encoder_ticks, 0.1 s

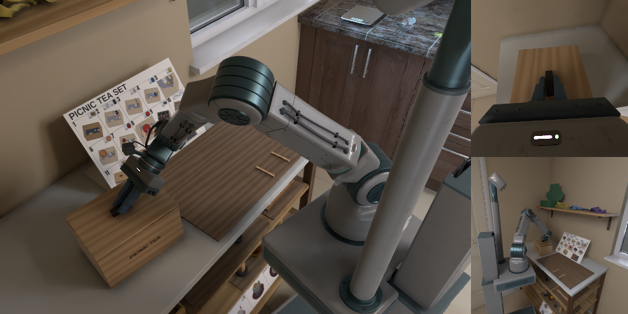R joints -67 43 -42 111 -76 -65 -136, 446 448 168, -2 79 -61, 100 7 6, 16. Torso joints 596. Base. Camera -226 583 892, 59 -44 -68, -62 -78 -3
1288,2539,1572,3314,1186,1313,501,16,596,0,0,2048

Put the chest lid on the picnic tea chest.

1299,2548,1580,3308,1186,1299,509,0,596,0,0,2048
